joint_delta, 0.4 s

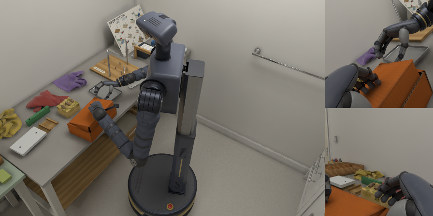R joints -12 45 -26 114 -16 -4 89, 453 -144 116, 38 69 -61, 87 -5 49, 47, tips 9 14 125, 21 76 125, 4 76 126, -13 77 122, -27 78 110. L joints 3 17 -28 119 43 -62 -14, 408 -4 116, 4 -35 -94, -60 74 -30, 64, tips 16 -10 125, 21 -87 125, 4 -90 125, -13 -85 122, -28 -86 109. Torso joints 798. Base. Camera -74 1093 1312, 7 -71 -70, -99 -14 4

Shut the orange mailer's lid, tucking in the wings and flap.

R475575542573541473524498t506503500i500499500m500500500l500500500 L425536474539431572449504t499505500i500499500m500502500r500496500l500496500 B500500500
